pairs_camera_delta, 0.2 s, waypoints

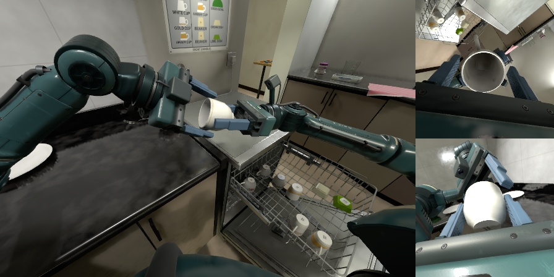R 17 -53 319, -97 1 -26, -22 -57 79, 67. L 2 -56 317, 76 20 62, 9 -97 21, 86. Base. Head -14 37. Camera 1226, 0 -80 -60

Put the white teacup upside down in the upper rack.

R: position x=+0 y=+0 z=+0 rotation rx=+0.0 ry=-0.1 rz=+0.0 grip=-6 | L: position x=+0 y=+0 z=+0 | base forward=-6 left=-1 turn_left=+0.7 | head pan=+0.1 tilt=+0.0
